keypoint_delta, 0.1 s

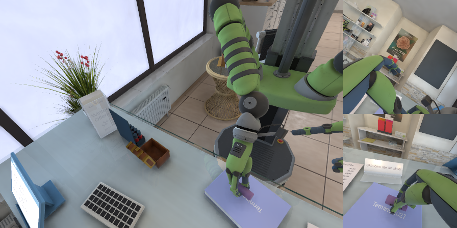R 168 540 234, 17 95 -27, -75 -5 -66, 6, tips 21 28 147, 17 63 144, 7 36 67. L 311 372 253, -96 24 -11, -1 36 93, 118, tips 15 27 141, 23 -110 144, 6 -110 144. Camera 1554, -6 68 73, 100 9 0

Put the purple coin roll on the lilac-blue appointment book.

R512507493495500495505500503t498531496i502467485m500500499 L500500500501500500501500500
